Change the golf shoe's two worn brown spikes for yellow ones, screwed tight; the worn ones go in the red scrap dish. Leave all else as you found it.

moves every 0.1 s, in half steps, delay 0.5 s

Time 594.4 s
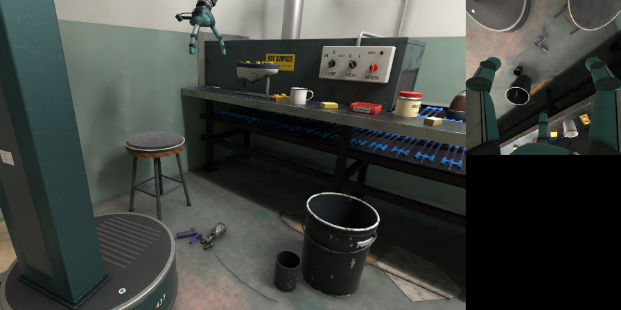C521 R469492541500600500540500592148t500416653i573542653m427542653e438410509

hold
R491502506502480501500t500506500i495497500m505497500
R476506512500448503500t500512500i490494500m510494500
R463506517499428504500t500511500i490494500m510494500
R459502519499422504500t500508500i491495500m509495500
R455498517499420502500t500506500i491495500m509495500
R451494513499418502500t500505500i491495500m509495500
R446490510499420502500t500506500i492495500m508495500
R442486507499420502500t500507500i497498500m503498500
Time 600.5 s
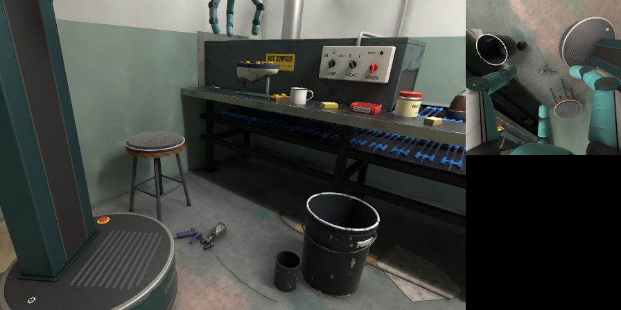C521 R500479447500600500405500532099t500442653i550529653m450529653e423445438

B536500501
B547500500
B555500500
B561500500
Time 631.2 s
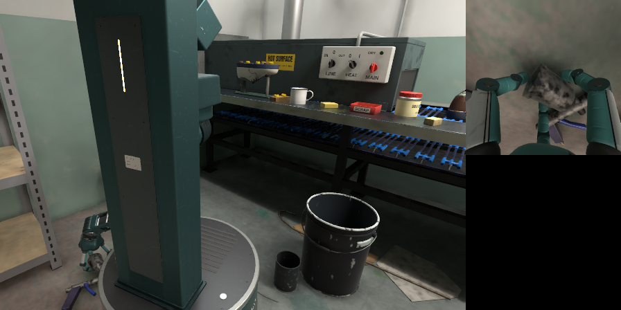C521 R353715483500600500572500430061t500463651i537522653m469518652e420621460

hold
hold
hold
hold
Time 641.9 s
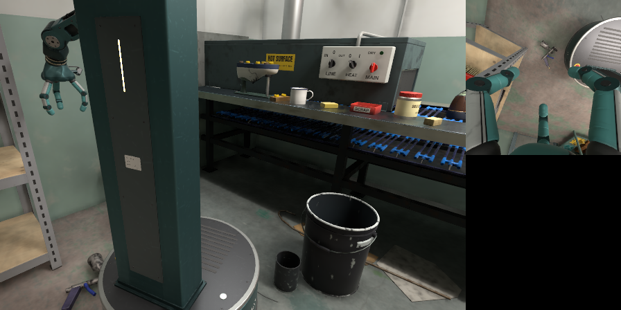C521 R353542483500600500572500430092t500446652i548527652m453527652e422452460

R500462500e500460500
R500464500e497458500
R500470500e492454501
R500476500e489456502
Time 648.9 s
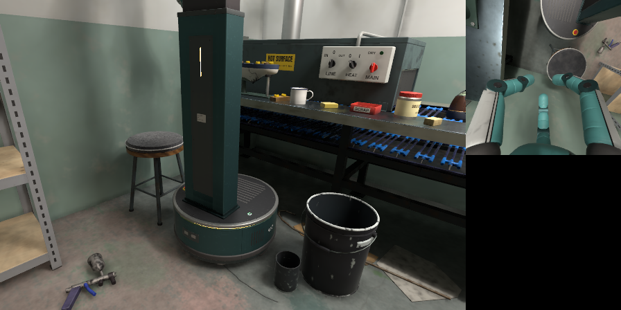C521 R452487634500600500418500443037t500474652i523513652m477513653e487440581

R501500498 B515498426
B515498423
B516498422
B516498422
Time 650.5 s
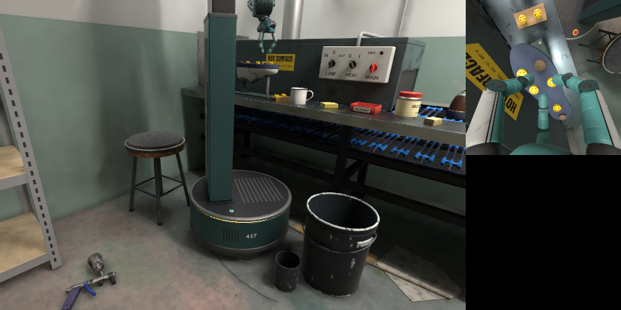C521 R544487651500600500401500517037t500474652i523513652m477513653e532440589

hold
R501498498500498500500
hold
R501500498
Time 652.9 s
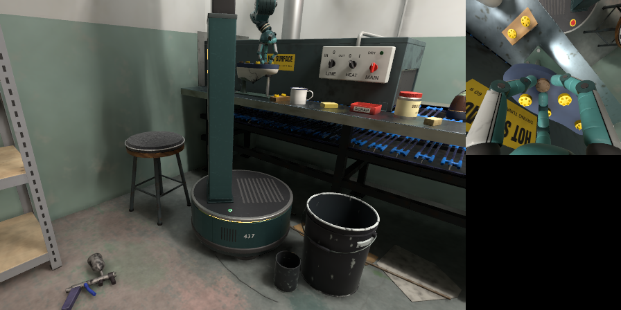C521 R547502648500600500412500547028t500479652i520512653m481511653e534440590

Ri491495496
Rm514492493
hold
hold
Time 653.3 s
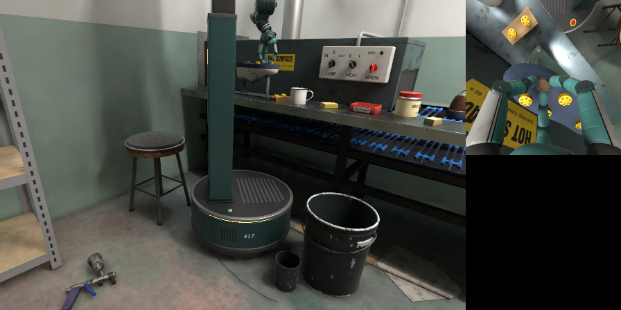C521 R547502648500600500412500547023t500480652i516509651m483510652e534440590

R500504500
R500506500500496500500
R500506500500468500500t500511495i490494495m514491492
R500506500499436502500t500512495i488493494m516489491
R500506500499420502500t500514493i486492492m518488489
R500506500500416500500t500515493i485491492m519488489
R497504500500406500500m518488489
R497504500500396500500m518488489
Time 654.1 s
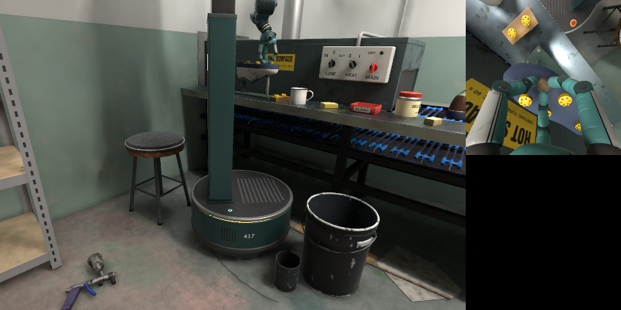C521 R547502648500600500410500544021t500481652i516509651m483510652e534440590

R498502499502392501500m518488489
R498502499502392501500t500511495i489493494m514490492
R498502499503396500500t500504499i496498499m505497498
R498500499503402500500t500499500i501500500m499500500
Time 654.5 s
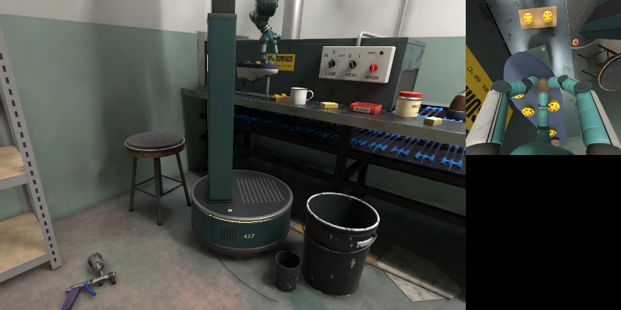C521 R547502648500600500401500489021t500481651i515509650m483510652e534442582

R497500500503434500500t500499500
R499500502502472501500t500499500i501501500m499501500
Rt500498500i502501500m498501500
hold
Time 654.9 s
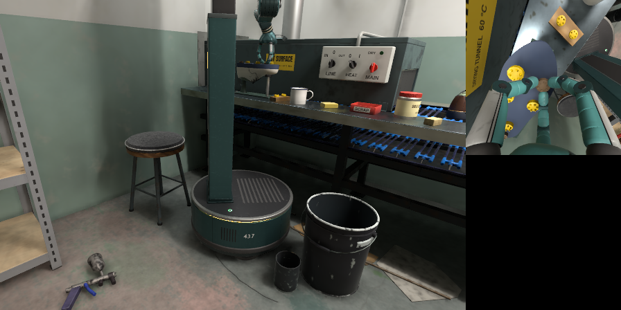C521 R547502648500600499430499429021t500481652i515509650m484510652e536444570

R500500500500502500500t500500499i500500499m500500499
R500500500500532500500t500500499i500500499m500500499
R498500499500572500500
R500498500500598500500m499500500
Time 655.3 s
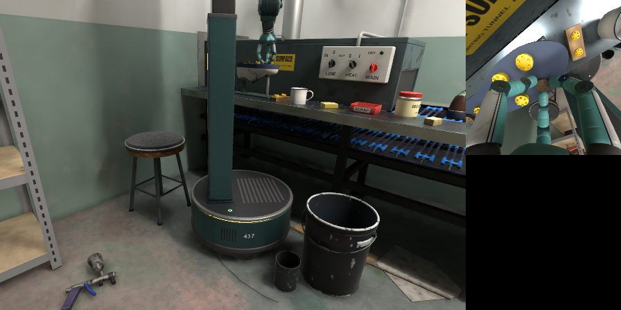C521 R547502648500600500471500404025t500479652i517510651m482510652e536444566

R502498501500612500500i499500500
R500498503500618500500
R498498503498622499500t500499501i501501502m499501501
R499500502498622499500t500502501i501500502m502499501
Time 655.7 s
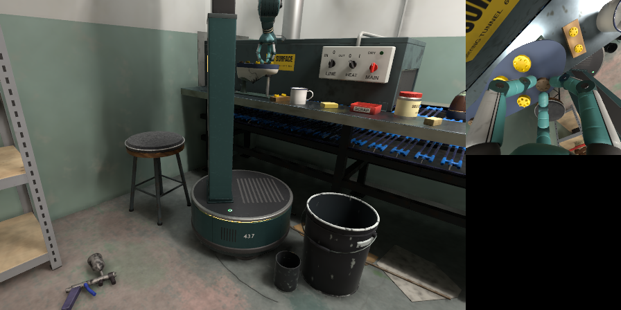C521 R547502648500600500456500410027t500478651i518510650m481511651e536444566

R500504503500620500500t500503501i499500502
R502504501500598500500t500501500i499500500m501499500
R501500498497552500500t500504498i494497498m505497498
R498500499497492500500t500507497i490495496m509495496
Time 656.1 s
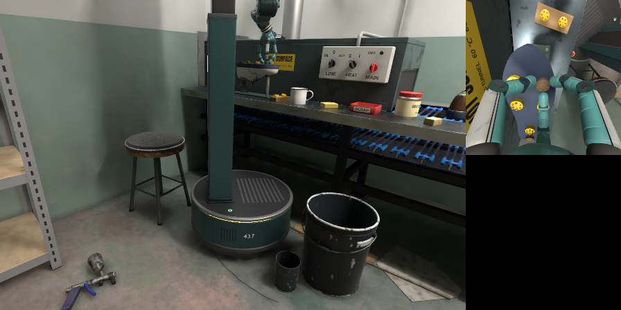C521 R547502648499600500404500471027t500477651i518510650m481511651e535444575

R500500500500432500500i492495496
R500500500502394501500t500504498i494497497m506497497
R498500499500380500500
R498500499500378500500t500505498i493496497m507496497
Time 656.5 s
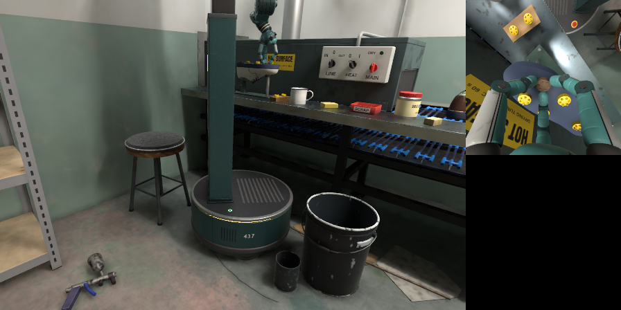C521 R547502648500600501411500546026t500479652i518511652m482510652e534440589

R500502500500378500500t500506498i492495496m508495496
R500500500502384501500t500504499i496497498m504497498
R498500499502394501500t500499500i499500500m501500500
R500500500502410501500t500499500i501500500m499501500
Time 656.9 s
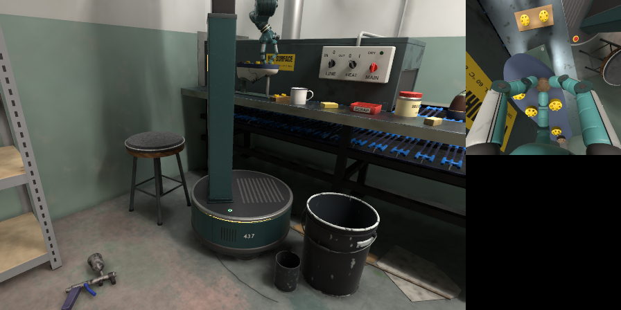C521 R547502648500600500400500495023t500480651i517510652m483510652e534442583

R500500500503474500500t500498500i501501500m498501500
R500500500501548498500i501501500m498501500
R500498500500592500500
R500496500500610500500
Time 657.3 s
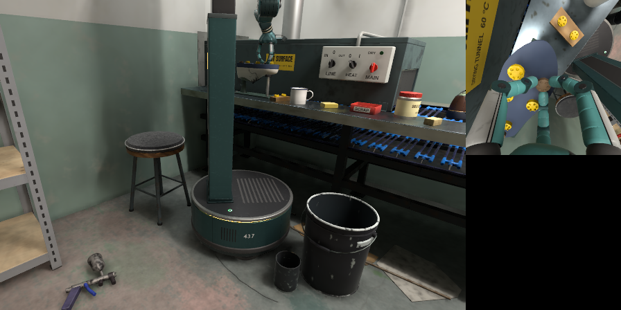C521 R547502648500600499439499420023t500480652i517510652m483510652e536444570

R500498500500618500500i501501500m499501500
R500500503498622499500t500499500
R500500503498622499500t500503501i498499501m502499501
R500502503500622500500t500502499i496498499m503498499
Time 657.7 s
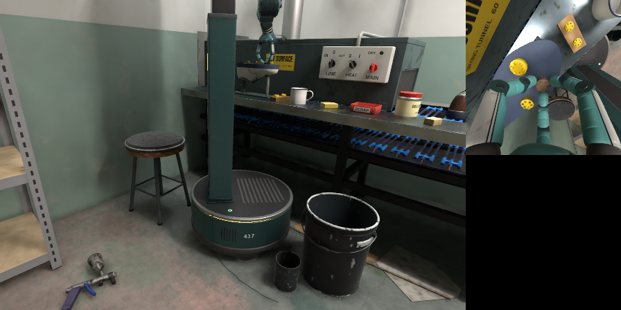C521 R547502648500600500441500420027t500477652i519511652m481511652e536444567

R500502500500598500500t500501500i499500500m500500501
R501500498497552500500t500501500i499499500m501499500
R500500500497492500500t500505499i495497498m505497498
R500500500500432500500t500508497i490494495m510494495
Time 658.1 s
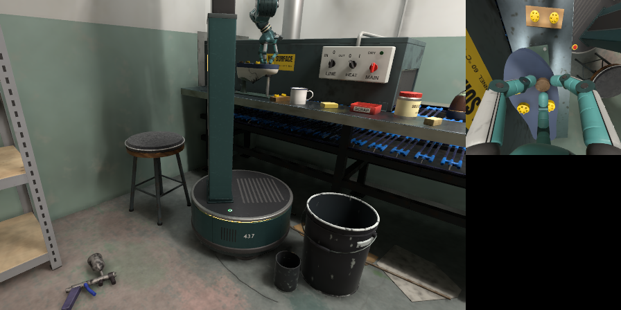C521 R547502648500600500400500493029t500477652i520511652m480511652e534443579

R498500499502394501500t500508497i489494495m510494495
R500500500500380500500
R500500500500380500500t500508497
R498500499502380501500
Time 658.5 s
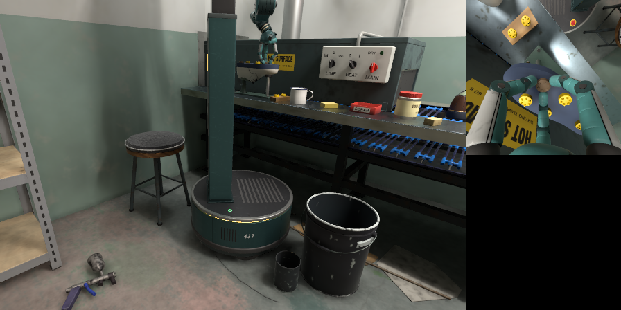C521 R547502648500600500412500547026t500479652i518510652m481511652e534440590

R498500499502384501500t500504498i495497498m505497498
R498500499502392501500t500501500i499500500m501500500
R500500500503404500500t500499500i501500500m499500500
R500500500503440500500t500499500i501501500m498501500
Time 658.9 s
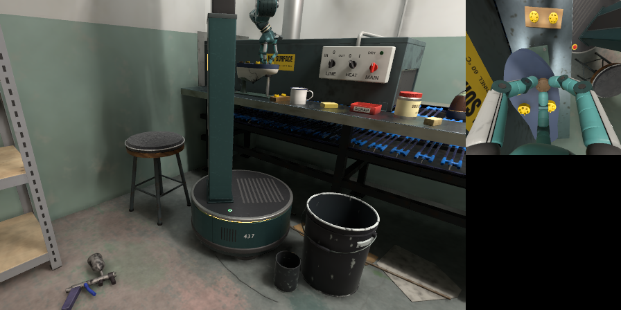C521 R547502648500600499404500473022t500480652i516510652m483510652e534443580

R500500500501476498500t500498500i501501500m498501500
Rt500498500i501501500m498501500
hold
R500502500499506502500
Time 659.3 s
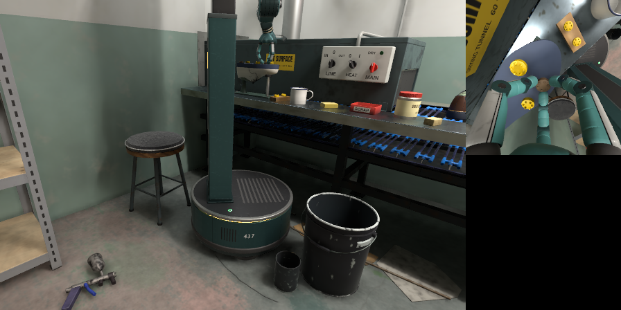C521 R547502648500600499447499415024t500480652i517510652m483510652e536444568

R501500498499538502500
R500498497499576502500i501501500
R500498500500600500500
R500498503500612500500t500499500m499500500
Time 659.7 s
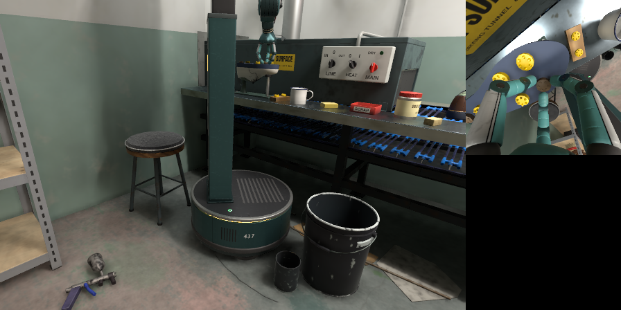C521 R547502648501600500472501404028t500477652i519511652m481511652e536444565

R499498504500620500500
R500498503498622499500i501501500m499501500
R499500502498622499500t500502500i499499500m501499500
R500504500498620499500t500504499i495497498m504498499
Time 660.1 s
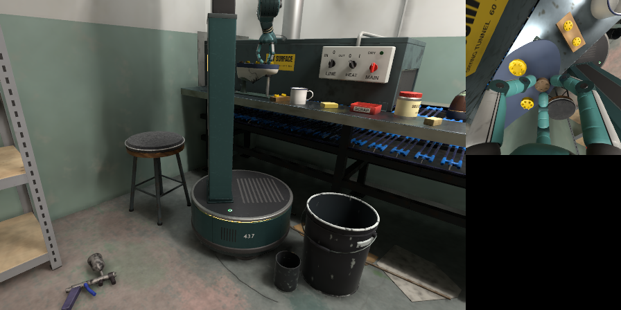C521 R547502648499600499447499415030t500477652i519511652m480511652e536444567

R500502500498594499500t500502500i498499500m501499500
R502500501497548500500
R500500500499486502500t500503499i496498498m504498498
R500500500502426501500t500507497i491495496m509495496
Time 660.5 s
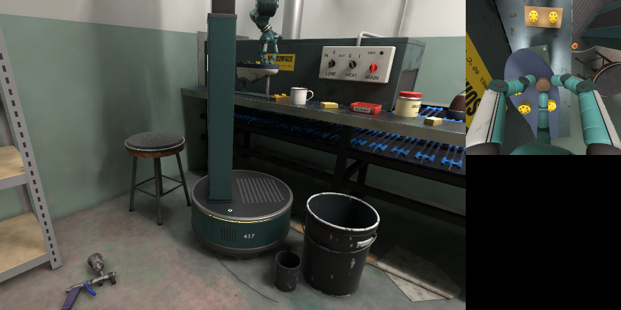C521 R547502648500600500400500496032t500476652i521512652m479512652e535443579

R498500499502390501500m508496497
R500500497500380500500t500505498i493496497m505497498
R500500497500380500500t500506498i493496497m506497498
R500500497502378501500i492495497m507496497
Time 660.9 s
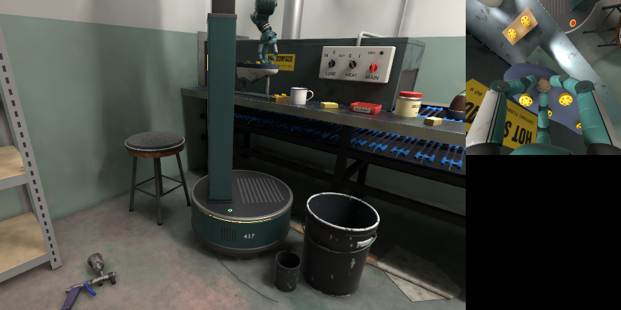C521 R547502648500600500412500547027t500478652i519511652m481511652e534439591

R501500498502384501500t500503499i496498499m504498499
R501500498503394500500t500500499i500500499m499500500
R500500500503414500500t500499500i501500500
R500500500502484501500t500498500i501501500m499501500
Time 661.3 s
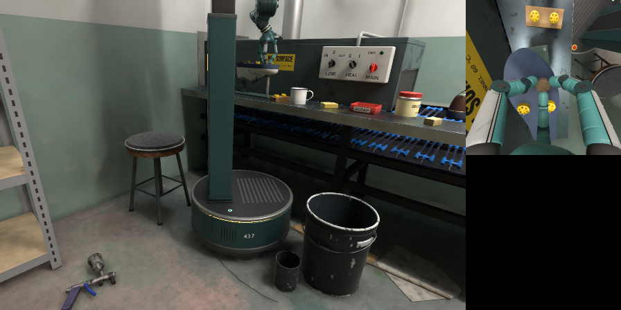C521 R547502648499600499404499471023t500480651i517510651m483510651e535443580

R500498500500558503500i501501500
R500498500500598500500
R499498502498614499500
R499498502500620500500i501501500m499500500
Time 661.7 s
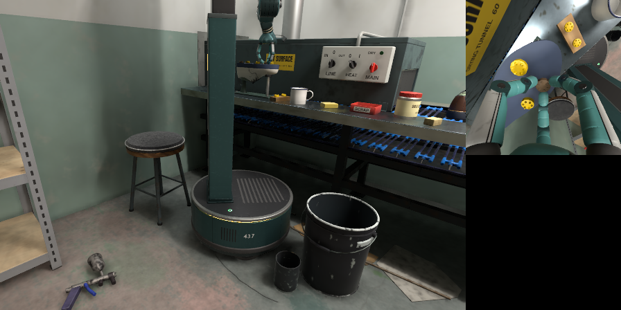C521 R547502648500600499455500411025t500479652i518510652m482510652e536444568

R499500502500622500500t500499501i501501501m499501501
R500502500498622499500t500501501i500500501m499500501
R502502501498620499500t500502499i497498499m503498499
R502502501498590499500t500502500i498499500m502499500
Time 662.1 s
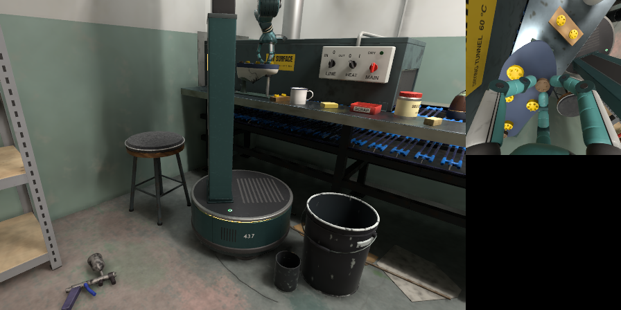C521 R547502648500600500423499436028t500477652i519511652m481511652e536444570

R500500500497542500500t500502499i498499499m502499499
R500500500499480502500t500505499i494497498m506497498
R500500500502422501500t500505498i493496497m507496497
R498500499500388500500
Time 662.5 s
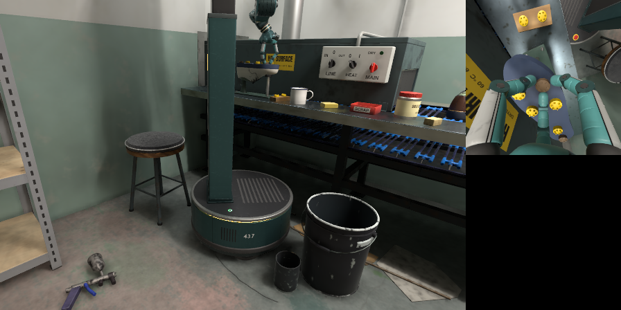C521 R547502648500600501402500520029t500478653i519511652m481511652e534442584

R498500499500378500500t500505498i493496497
R500500497500378500500t500506498m507496497
R500500497502378501500t500506497i492495496m508496496
R501500498502386501500t500503499i496498498m504498498
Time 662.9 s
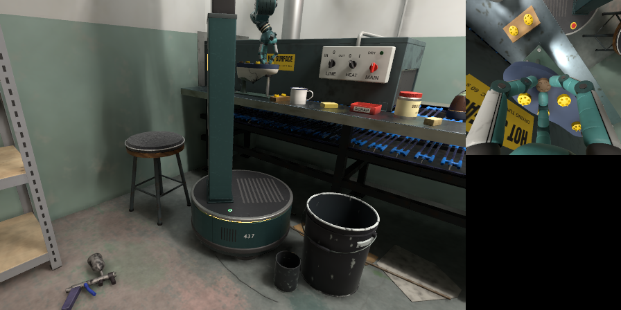C521 R547502648499600500406499534024t500480652i518510652m483510652e534440590

R501500498502396501500t500499500i501500500m499500500
R500500500503410500500
R500500500504446501500t500498500i502501500m499501500
Rt500498500i502501500m498501500
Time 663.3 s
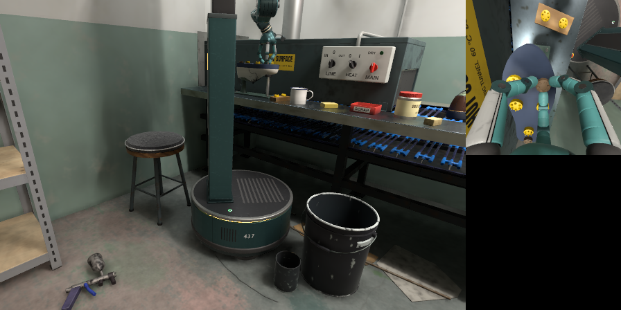C521 R547502648500600499414499449023t500480652i517510652m483510652e535443576

hold
R500500500500500500500
Rt500499500i501501500m499501500
R500500500500508500500
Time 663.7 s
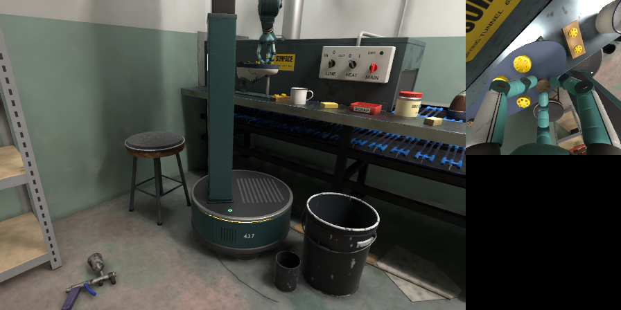C521 R547502648501600499468500405026t500479652i518510652m482510652e536444567

R498498499499544502500i501501501m499501501
R498498499497582500500t500499501
R500498500498604499500
R500498503500614500500
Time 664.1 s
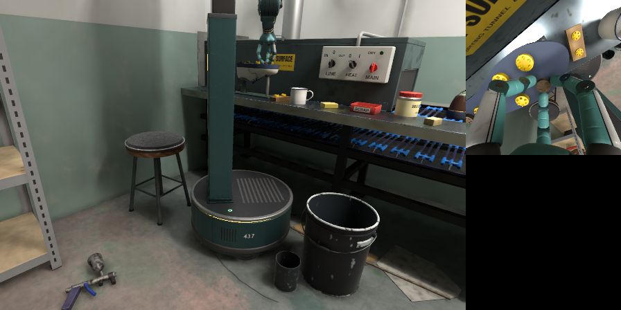C521 R547502648500600500471500404030t500477652i520511652m480511652e536444565

R499496504501620498500
R500498503498622499500t500502500i498499500m502499500
R500502500498622499500t500502499i498499499m502499499
R500504500498620499500t500505498i494496497m506496497
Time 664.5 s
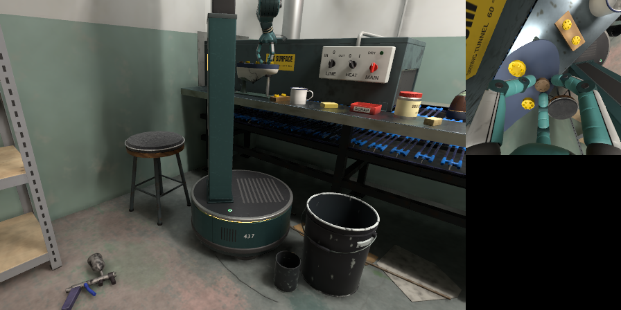C521 R547502648499600499444499417032t500476652i521512653m479512653e536444568

R500502500498584499500t500504500i497498500m503498500
Rt500502499i498499499m503498499
R500500500499474502500t500504498i494497497m506496497
R500500500500418503500i493496497
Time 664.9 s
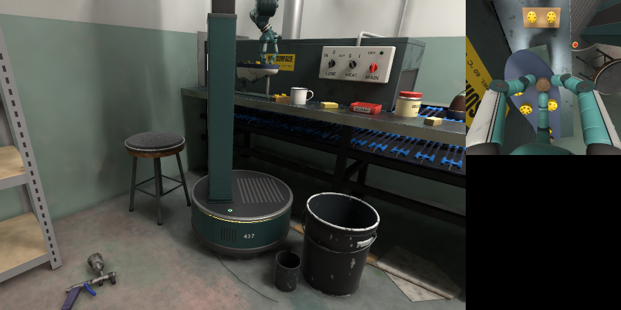C521 R547502648499600500400499500031t500476653i520512653m480512653e534442580

R498500499502386501500t500505498m506496497
R500500497500380500500i493496497m507496497
R501500498500380500500t500506498i492495496m508496497
R500500500502378501500
